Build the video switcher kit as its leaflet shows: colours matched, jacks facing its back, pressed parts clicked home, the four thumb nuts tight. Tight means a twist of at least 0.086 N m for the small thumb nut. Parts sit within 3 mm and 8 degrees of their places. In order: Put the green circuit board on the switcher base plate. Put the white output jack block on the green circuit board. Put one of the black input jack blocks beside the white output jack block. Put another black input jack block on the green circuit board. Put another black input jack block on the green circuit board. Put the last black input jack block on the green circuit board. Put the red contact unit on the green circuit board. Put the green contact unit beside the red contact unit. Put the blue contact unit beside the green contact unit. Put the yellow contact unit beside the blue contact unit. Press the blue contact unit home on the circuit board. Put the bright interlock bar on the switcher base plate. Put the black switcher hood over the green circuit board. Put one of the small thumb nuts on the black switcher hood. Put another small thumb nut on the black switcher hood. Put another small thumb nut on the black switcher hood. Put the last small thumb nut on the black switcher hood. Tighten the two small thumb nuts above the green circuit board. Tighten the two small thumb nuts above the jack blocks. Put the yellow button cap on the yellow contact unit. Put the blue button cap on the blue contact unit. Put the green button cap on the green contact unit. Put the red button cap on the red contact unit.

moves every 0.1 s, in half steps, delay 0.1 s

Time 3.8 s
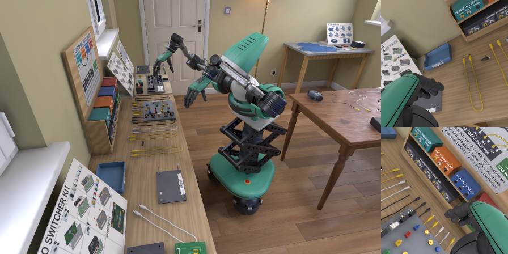C532 R459630620501600500412501453096t515488623i521606624m504606625r487607622l472604602e509634691 L507634519501600500588499548096t515512623i521394624m504394625r487393622l472396602e589616480

hold
R503492501 L503492501e494504499
R504476502e497490495 L504476502498500501500e487506499
R505458504499500503500e494482492 L505458504e481502501
R505448504e493472490 L504448502499500503500e480492506
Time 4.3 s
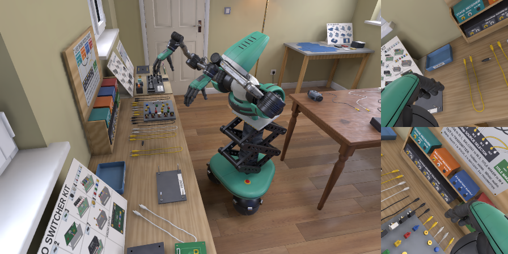C532 R460625620500600500412500453096t515488623i521606624m504606625r487607622l472604602e508632690 L507629520501600500588500548096t515512623i521394624m504394625r487393622l472396602e587617480

R504446502e496464491 L504444502e487482509
R503460501e501468494 L503460501e495478506
R500466500500500500500e504468495 L500468500e496478508
R499470498e505470497 L497472499e497482509
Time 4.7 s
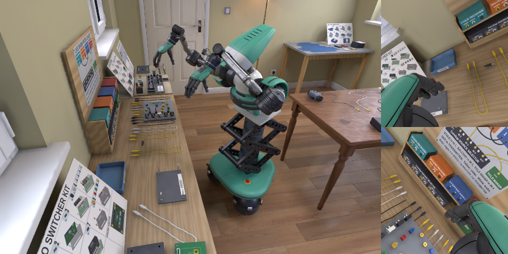C532 R460615621500600500412500453096t515488623i521606624m504606625r487607622l472604602e508624689 L508619520500600500588500548096t515512623i521394624m504394625r487393622l472396602e585612482

R499474498e502476496 L500474500e497484509
R500472500e503474498 L500472500e501478509
R500464500e505466497 L500464500e500474510
R500466500e504468495 L500466500e498478511
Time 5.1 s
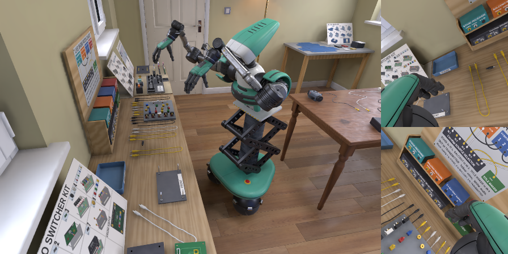C532 R460610621500600500412500453096t515488623i521606624m504606625r487607622l472604602e509620688 L507613520500600500588500547096t515512623i521394624m504394625r487393622l472396602e585609483

R499464498e500470490 L499464498e495482513
R496466498e500468490 L496466498502500499500e493482515
R496476498501500497500e500476490 L496476498501500497500e492492513
R496492498e499490491 L496492498e491506511
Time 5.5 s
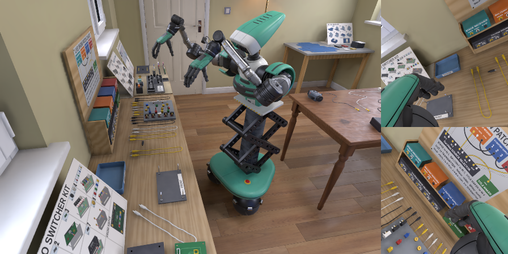C532 R460602621500600500412500453096t515488623i521606624m504606625r487607622l472604602e509612686 L507606520501600500588499547096t515512623i521394624m504394625r487393622l472396602e583605486

Re497500492 L496500498e493510507
hold
R500500500
hold
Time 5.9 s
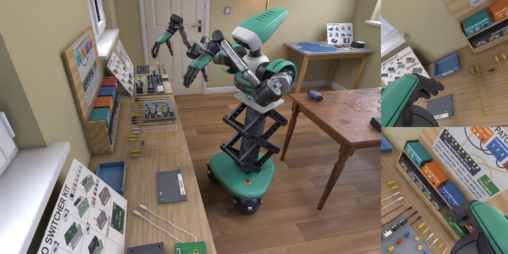C532 R459602620501600500412501453096t515488623i521606624m504606625r487607622l472604602e509612685 L506606519501600500588499547096t515512623i521394624m504394625r487393622l472396602e583606487

hold
R505512511500504500500
R509536523500510500500
R513562540500514500500
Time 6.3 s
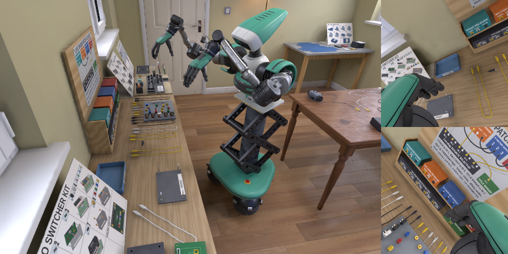C532 R460604621501600500411501454096t515488623i521606624m504606625r487607622l472604602e510613686 L507606519501600500588499547096t515512623i521394624m504394625r487393622l472396602e583606487

R516580552500518500500
R518590558500522500500
R519592560500522500500
R518592558500522500500
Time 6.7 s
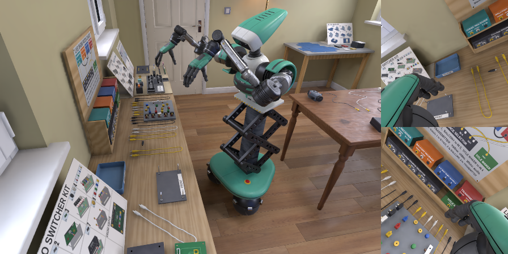C532 R463622632500600500405501468096t515488623i521606624m504606625r487607622l472604602e524613702 L506606520501600500588499547096t515512623i521394624m504394625r487393622l472396602e582606487

R518594558500522500500
R518592558498522501500e589452533
R517588556498520501500
R515574546500518500500
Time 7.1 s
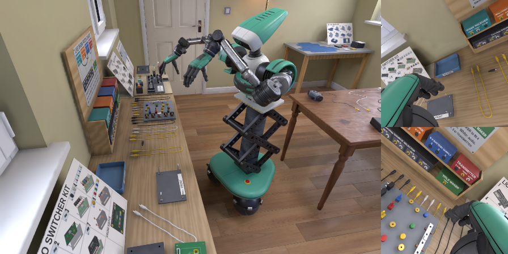C532 R467644646500600500401500485096t515488623i521606624m504606625r487607622l472604602e548600714 L507606519501600500588499547096t515512623i521394624m504394625r487393622l472396602e583606487

R511556534500514500500
R506530520
R503510508500502500500
hold
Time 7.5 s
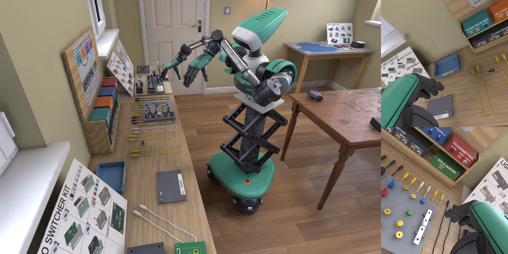C532 R468652651500600500400500491096t515488623i521606624m504606625r487607622l472604602e553597715 L507606519501600500588499547096t515512623i521394624m504394625r487393622l472396602e583606487

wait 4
R500498500
hold
hold
hold
Lr500504501
Li501500500m501500500r500524499l501512505
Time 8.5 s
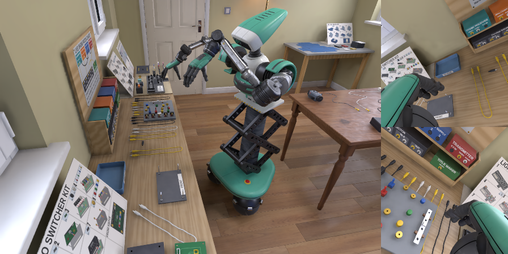C532 R468652651500600500400500491096t515488623i521606624m504606625r487607622l472604602e553597715 L507606519501600500588499547096t515512623i521394624m504394625r488394622l472396602e583606487

Li502500500m502500500r501558481l504543504
Li502500500r502560455l507563481
Lr503538450l506550456
Lr501511465l503522458
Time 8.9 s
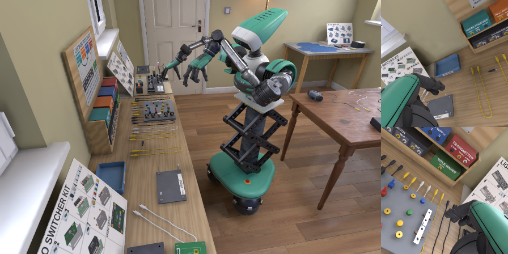C532 R468652651500600500400500491096t515488623i521606624m504606625r487607622l472604602e553597715 L507606519501600500588499547096t515512623i523394624m506394625r489460582l478459586e583606487

Li501500500r501500486l500501475
Lr500500495l500499494
Ll501500498 B501501500
Lr500500498l501500498 B504504500
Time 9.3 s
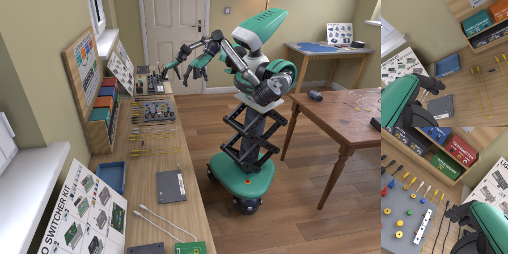C532 R468652651500600500400500491096t515488623i521606624m504606625r487607622l472604602e553597715 L507606519501600500588499547096t515512623i524395624m506394625r490460567l478461562e583606487

B509510500
B515517501
Ll500500499 B520523501
B525528502
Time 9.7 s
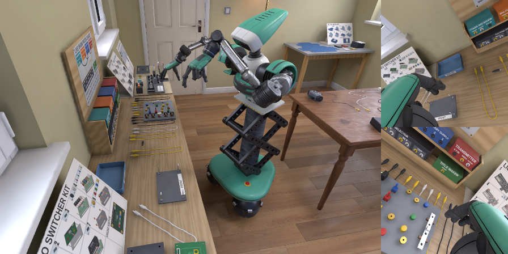C532 R467652645500600500400500491096t515488623i521606624m504606625r487607622l472604602e551597709 L505606513501600500588500548096t515512623i524395624m506394625r490460566l479461560e581606482

B530533502
B534538502
B537541502
B540543502
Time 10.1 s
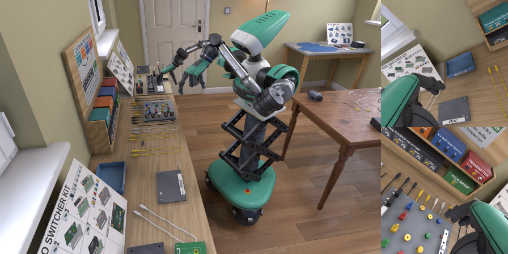C532 R461652621500600500400500490096t515488623i521606624m504606625r487607622l472604602e545597685 L500606490501600500588499548096t515512623i524395624m506394625r490460566l479461560e577606458

B541545502
B542546502
B541546502
B540545502
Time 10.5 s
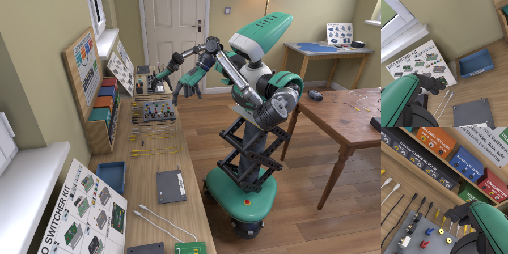C532 R455652598500600500401500490096t515488623i521606624m504606625r487607622l472604602e540597666 L495606467501600500587499549096t515512623i524395624m506394625r490460566l479461560e572606439

B538542502
B535539502
B531535502
B527530502
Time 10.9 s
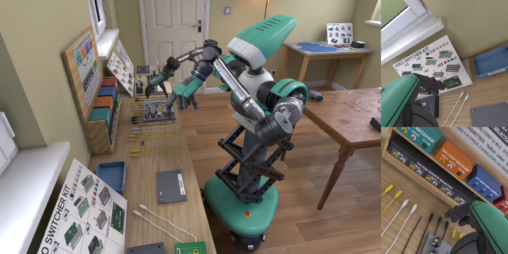C532 R449652572500600500401500489096t515488623i521606624m504606625r487607622l472604602e533597638 L490606441501600500587499549096t515512623i524395624m506394625r490460566l479461560e567606411

B523525501
B517519501
B511512501
B505506500
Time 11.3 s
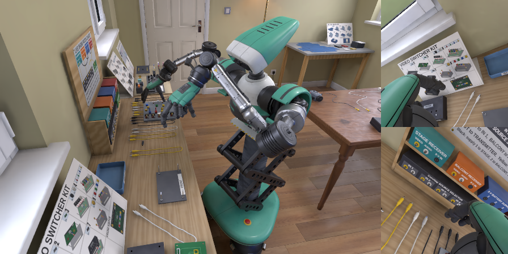C532 R447652560500600500401500489096t515488623i521606624m504606625r487607622l472604602e530597626 L488606429501600500587499549096t515512623i524395624m506394625r490460566l479461560e565606400

hold
hold
hold
hold
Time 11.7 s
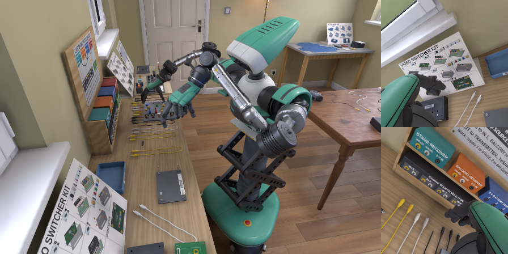C532 R447652561500600500401500489096t515488623i521606624m504606625r487607622l472604602e530597626 L488606430501600500587499549096t515512623i524395624m506394625r490460566l479461560e565606399

L501516480500502500500t500498500i500504501m500502500e523500487
L505534462500506500500t500493501i500510501m500507500e545506474
L509550443500510500500t500489501i500515501m500512500
L509562433500512500500t500486501i500512500m500512500
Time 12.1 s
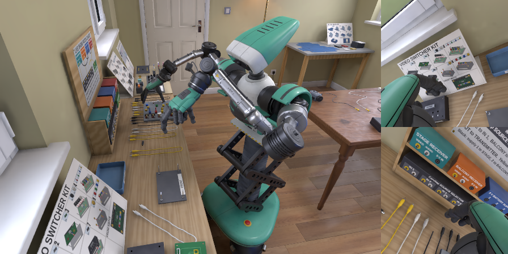C532 R447652560500600500401500489096t515488623i521606624m504606625r487607622l472604602e530597626 L489611425501600500588499547093t515508624i524402626m506398625r490460566l479461560e569606397

L508566424500512500500t500488500i500511500m500512500
L510568423500512500500t500489500i500511500m500512500
L510570423501512502500t500488500i500512500m500512500
L510570423501512502500t500487500i500511500m500512500
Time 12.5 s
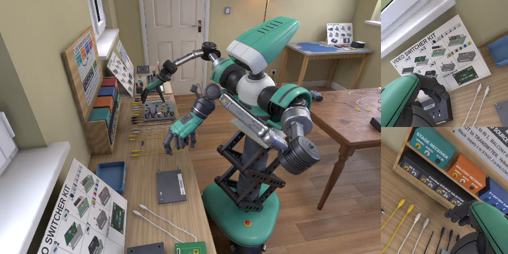C532 R447652560500600500401500489096t515488623i521606624m504606625r487607622l472604602e530597626 L491625409501600500592499539062t515492624i524418626m506414625r490460566l479461560e581615391

L509570421498512501500t500489500i500512500m500512500
L509570421498512501500t500490500i500506500m500512500
L510570423500512500500t500491500i500506500m500505500
L510568423500512500500t500497500m500505500
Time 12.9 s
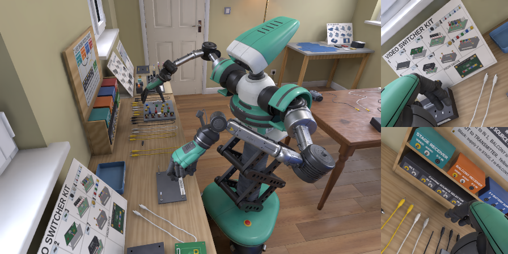C532 R447652560500600500401500489096t515488623i521606624m504606625r487607622l472604602e530597626 L492640392501600500595499530034t515479624i524430626m506429625r490460566l479461560e593621389

L510568423500512500500t500497500
L510570423500512500500t500498499i500503499m500503499
L508570424499512503500t500491498i499505499m500505499r500499498l500500498
L509570421499512503500t500499500i500501500m500501500r500500501l501500500
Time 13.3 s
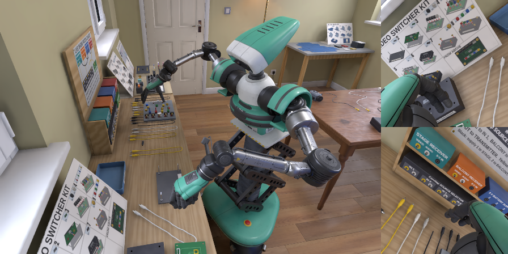C532 R447652560500600500401500489096t515488623i521606624m504606625r487607622l472604602e530597626 L495657374501600500598499520024t515473624i524434625m506433625r490460565l479461559e600626389

L509570421498512501500t500496500i500502500m500502500r500500499l500500499
L510568423500512500500t500503501i500497500m500498500r500500501l500500501
L509566426500510500500i500498500m500498500
L507562432498510501500
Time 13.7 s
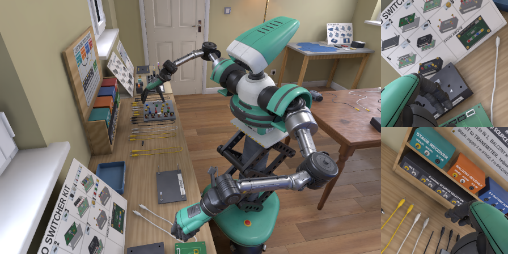C532 R447652560500600500401500489096t515488623i521606624m504606625r487607622l472604602e530597626 L497670359500600501599500512022t515471624i524434625m506434625r490460565l479461559e599629389

L507550447498508501500
L505534462498506501500
L504516481
hold
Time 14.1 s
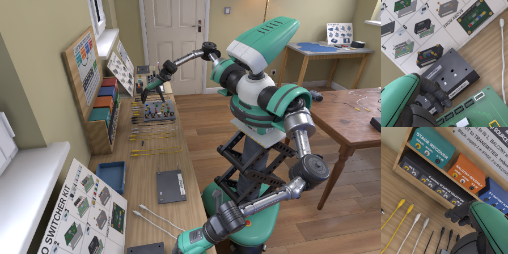C532 R447652560500600500401500489096t515488623i521606624m504606625r487607622l472604602e530597626 L498680349500600500600500507025t515473624i524433625m506432625r490460566l479461560e594633391

hold
hold
hold
L497524499
L497546499
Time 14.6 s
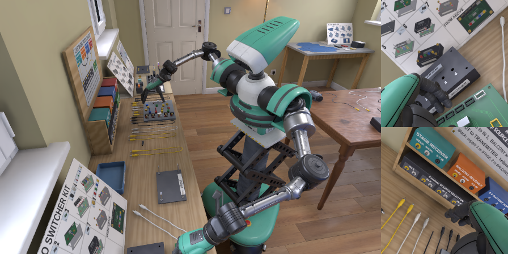C532 R447652560500600500401500489096t515488623i521606624m504606625r487607622l472604602e530597626 L498680349500600500600500507025t515473624i524433625m506432625r490460566l479461560e594633391

L498558501
L500552500499500498500
L500544500
L498528501
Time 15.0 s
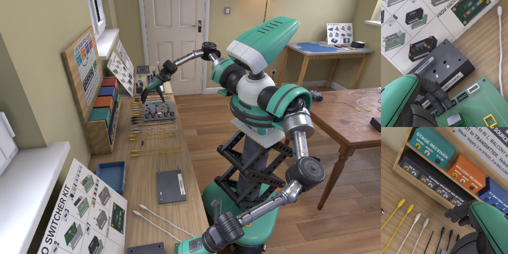C532 R447652560500600500401500489096t515488623i521606624m504606625r487607622l472604602e530597626 L498692349501600500600499507025t515473624i524433625m506432625r490460566l479461560e592637393

L500514500
hold
L500500500
hold
Lt500497500i500502500m500502500
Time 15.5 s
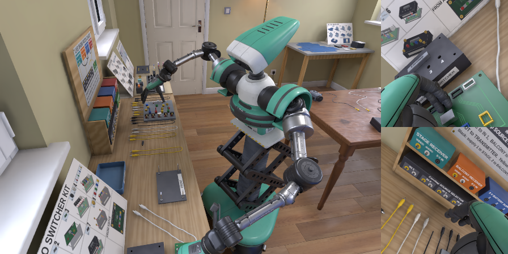C532 R447652560500600500401500489096t515488623i521606624m504606625r487607622l472604602e530597626 L497695349501600500600499507025t515473624i524433625m506432625r490460566l479461560e591638393

Lt500495500i500504500m500504500
Li500504500
Lt500496500i500504500m500504500
Lt500496500i500504500m500504500
Lt500496500i500504500m500504500
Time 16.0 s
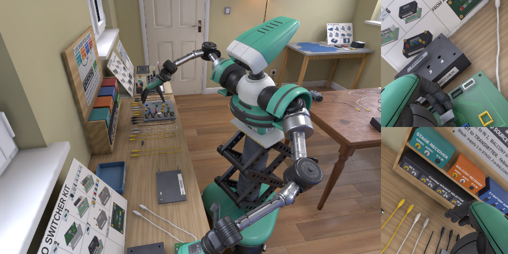C532 R447652560500600500401500489096t515488623i521606624m504606625r487607622l472604602e530597626 L497695349501600500600499507016t515468624i524437625m506436625r490460566l479461560e591638393

Lt500496500i500504500m500504500
Lt500501500i500499500m500504500
Lt500496498i499502499m500501499
Lt501489496i499505498m500503498r500500498l500500498
Lt502482494i499508498m500506497r500500497l501500497
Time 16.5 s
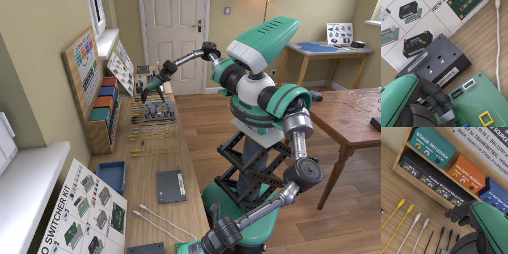C532 R447652560500600500401500489096t515488623i521606624m504606625r487607622l472604602e530597626 L497695349501600500600499507011t515467624i523440625m506440625r490460566l479461559e591638393

Li499508497m500507497
L500496500t501484495r500500497l501499497
L500486500r500500497e504488495
L500472500l500500498
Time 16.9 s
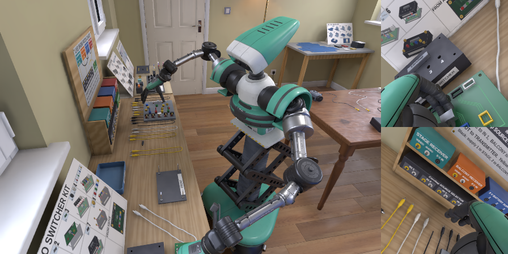C532 R447652560500600500401500489096t515488623i521606624m504606625r487607622l472604602e530597626 L497694349501600500600499507009t515465624i524441625m506440625r490460562l479460556e591638393

L501464502r500500497l500500498
L501462502
L500476500r500499497l500499498
L502490499
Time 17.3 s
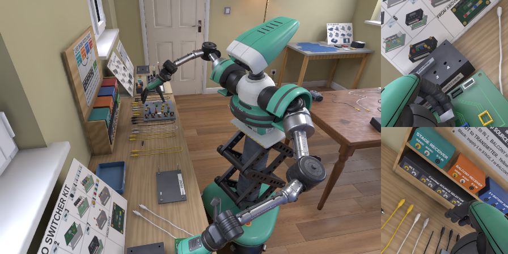C532 R447652560500600500401500489096t515488623i521606624m504606625r487607622l472604602e530597626 L497687349501600500600499507009t515464624i524440625m506440625r490460558l479460553e593635392

L502498499
Lr499499499l500499498
hold
hold
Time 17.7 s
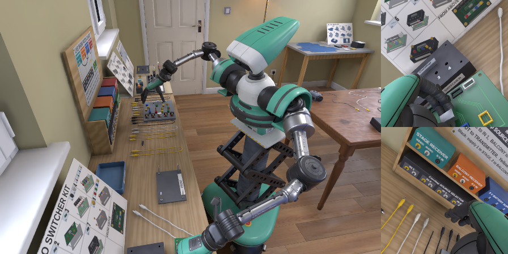C532 R447652560500600500401500489096t515488623i521606624m504606625r487607622l472604602e530597626 L498687349501600500600499507009t515464624i524440625m506440625r490458557l478459551e593635392

L498474504r500499499
L497452514
L490454548
L480474584500498500500
